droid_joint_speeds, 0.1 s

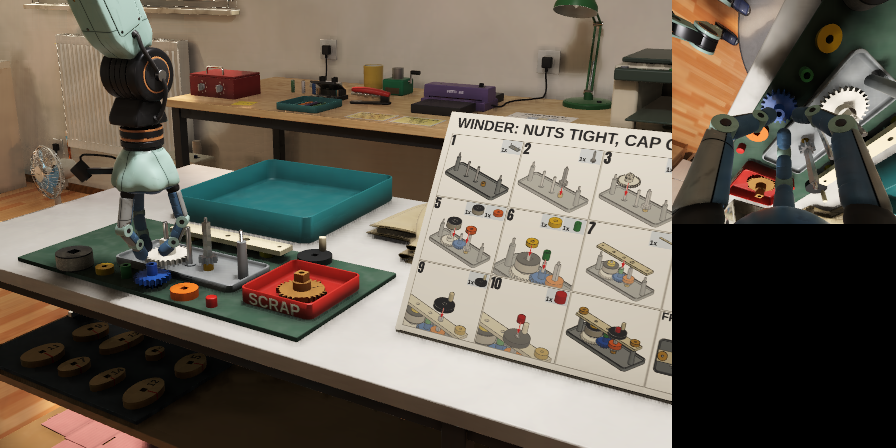R joints 0 30 117 0 26 -4, 413 3 66, -1 0 -100, 100 7 -1, 21, tips 0 -18 146, 16 10 146, -16 9 146. Torso joints 276. Base. Camera -369 -826 460, 80 52 -31, 54 -84 -1

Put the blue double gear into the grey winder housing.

[0.02, 0.01, 0.04, 0.01, -0.04, -0.02, 0.84, 0.000, 0.000, 0.000, 0.000, 0.000, 0.000, 0.000, 0.000, 0.000, 0.000, 0.000, 0.000, 0.00]
